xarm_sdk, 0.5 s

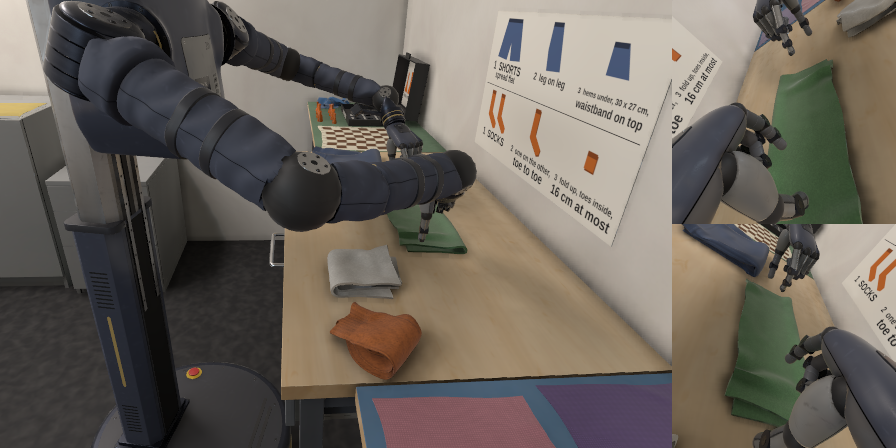R 550 60 221, -6 25 -97, 8 97 24, 56, tips 15 -2 124, 15 95 125, 7 43 74, -10 41 66, -21 39 59. L 504 333 221, 9 -17 -98, -50 85 -19, 32, tips 15 -14 124, 15 -80 125, 6 -44 74, -10 -40 66, -21 -39 59. Base. Camera 451 -801 624, -9 89 -45, 99 12 4
right.set_servo_cartesian([550.3, 59.5, 220.9, 165.8, -4.7, 176.5])
right.set_gripper_position(494)
right.move_thumb(15.2, -1.5, 124.4)
right.move_index(15.1, 95.3, 125.2)
right.move_middle(6.6, 43.3, 74.2)
right.move_ring(-10.0, 40.7, 66.1)
right.move_little(-21.0, 39.2, 59.3)
left.set_servo_cartesian([504.1, 333.3, 220.6, -168.8, -0.4, -149.7])
left.set_gripper_position(286)
left.move_thumb(15.2, -14.2, 124.4)
left.move_index(15.1, -79.6, 125.0)
left.move_middle(6.2, -43.5, 74.0)
left.move_ring(-9.9, -40.2, 66.0)
left.move_little(-21.2, -38.6, 59.2)
base.move(0.0, 0.0, 0.0)

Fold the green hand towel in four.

right.set_servo_cartesian([567.8, 8.8, 237.7, 166.5, -17.4, 160.9])
right.set_gripper_position(501)
right.move_thumb(15.3, -2.7, 124.2)
right.move_index(15.2, 95.5, 125.1)
right.move_middle(6.6, 43.3, 74.3)
right.move_ring(-10.1, 40.8, 65.7)
right.move_little(-21.4, 38.9, 58.6)
left.set_servo_cartesian([554.6, 260.9, 226.7, -174.9, -3.0, -129.1])
left.set_gripper_position(285)
left.move_thumb(15.4, -13.5, 124.8)
left.move_index(15.3, -80.0, 125.3)
left.move_middle(6.2, -43.5, 73.4)
left.move_ring(-10.0, -40.3, 66.1)
left.move_little(-20.9, -38.6, 59.2)
